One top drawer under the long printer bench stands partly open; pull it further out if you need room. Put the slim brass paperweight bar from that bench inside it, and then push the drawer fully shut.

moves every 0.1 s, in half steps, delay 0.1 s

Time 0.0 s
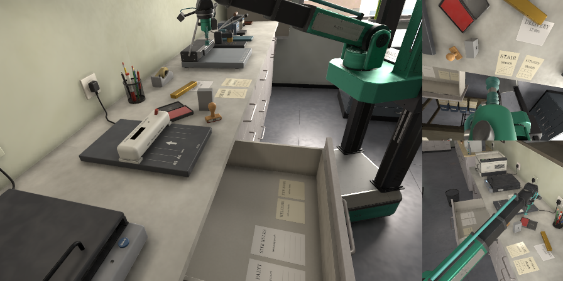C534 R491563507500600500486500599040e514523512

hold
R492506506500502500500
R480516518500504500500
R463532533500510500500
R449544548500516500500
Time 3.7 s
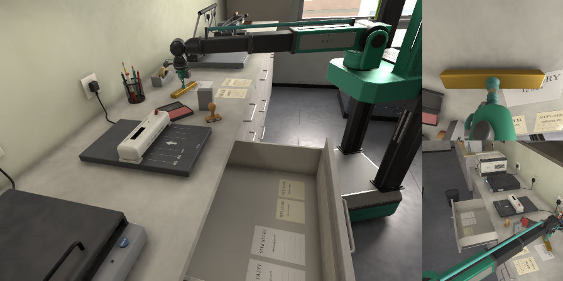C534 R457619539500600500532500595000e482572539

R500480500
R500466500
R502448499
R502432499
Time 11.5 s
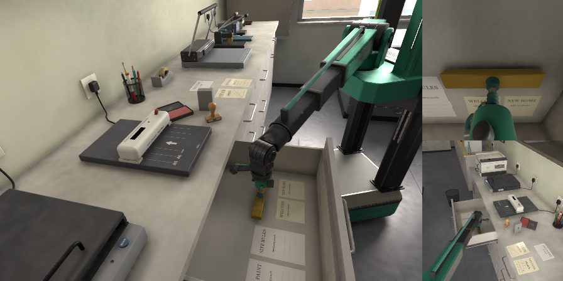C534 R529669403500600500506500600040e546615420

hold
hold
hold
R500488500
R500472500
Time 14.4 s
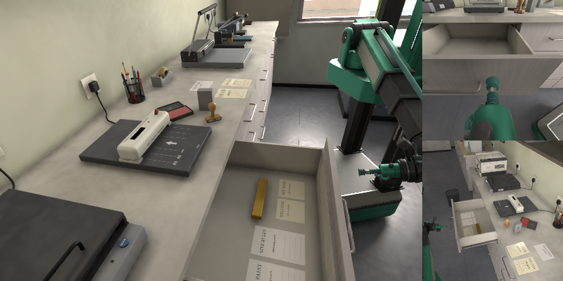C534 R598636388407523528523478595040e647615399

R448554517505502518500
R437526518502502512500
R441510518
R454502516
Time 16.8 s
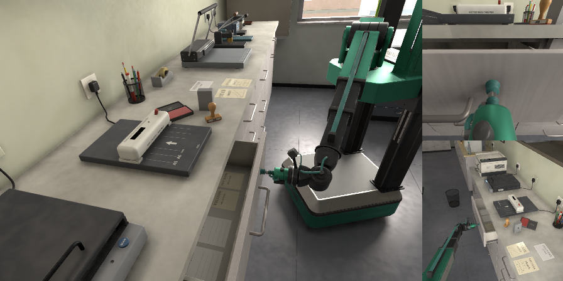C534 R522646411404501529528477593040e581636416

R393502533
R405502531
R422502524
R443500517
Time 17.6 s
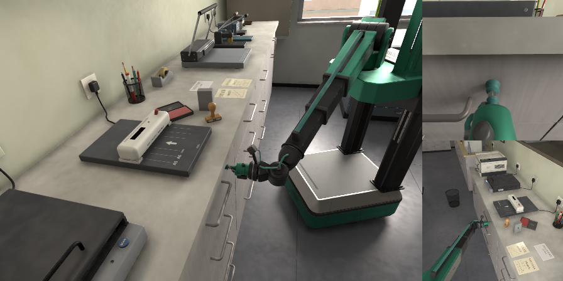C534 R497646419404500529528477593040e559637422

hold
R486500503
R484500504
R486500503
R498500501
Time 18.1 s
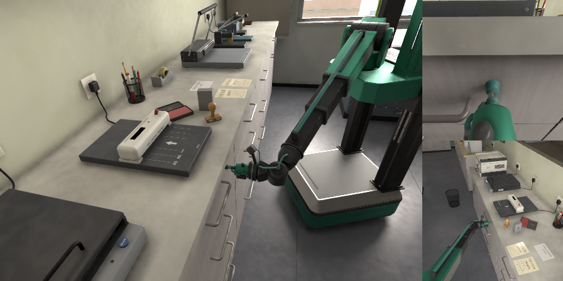C534 R497646419404500529528477593040e559637423

R518500495
R545500487
R566500478
R577498474
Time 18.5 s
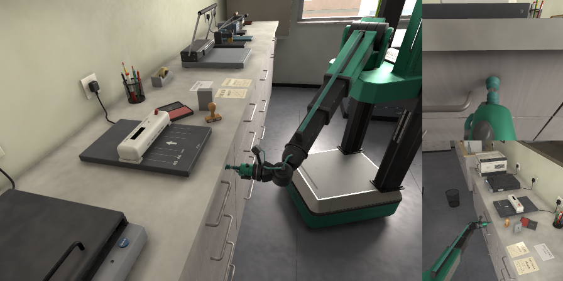C534 R503646418404500530529477593040e562637422

R577498474
R562500480
R543502486
R520500494
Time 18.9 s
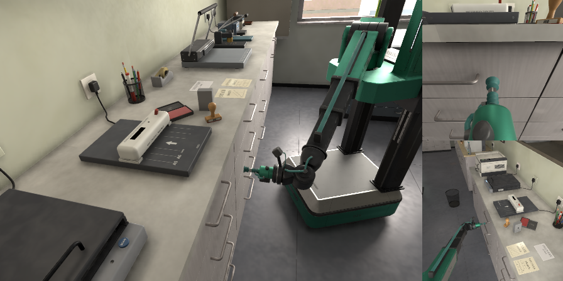C534 R517646413404500529528477593040e576637418

R506500499
R499500503
hold
hold
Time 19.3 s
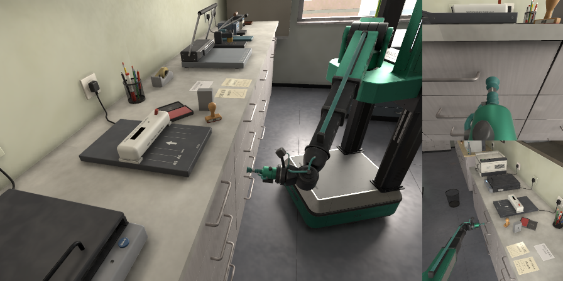C534 R519646413404500529528477593040e579637417

hold
R497500499
hold
hold
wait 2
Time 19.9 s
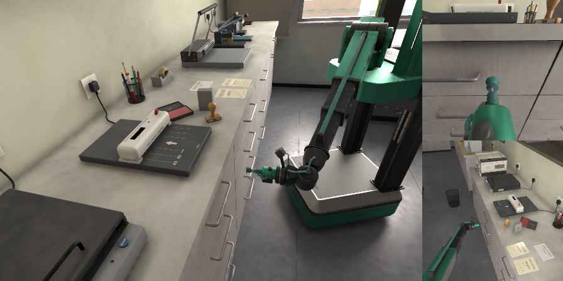C534 R519646412404500529528477593040e578637417

hold
hold
hold
hold
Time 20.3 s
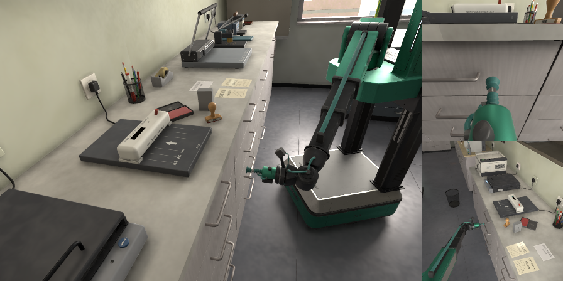C534 R519646412404500529528477593040e578637417

hold
hold
hold
hold
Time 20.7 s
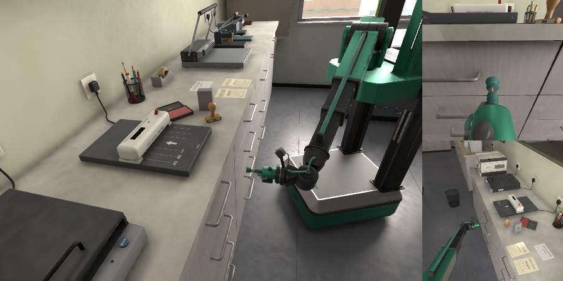C534 R519646412404500529528477593040e578637417

done
